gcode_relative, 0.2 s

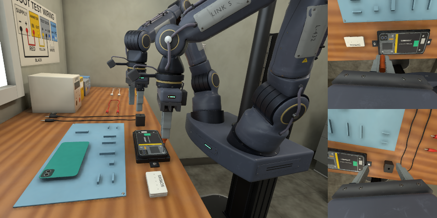R 432 -69 913, 1 -1 -100, 14 -99 1, 80. L 394 165 900, 0 0 -100, -22 -97 0, 13. Camera 550 571 1085, -33 -90 -27, -94 32 7

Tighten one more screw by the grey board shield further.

T2 G91 G1 X0.0 Y0.0 Z0.0 A0.0 B0.0 C-0.6 S0.4
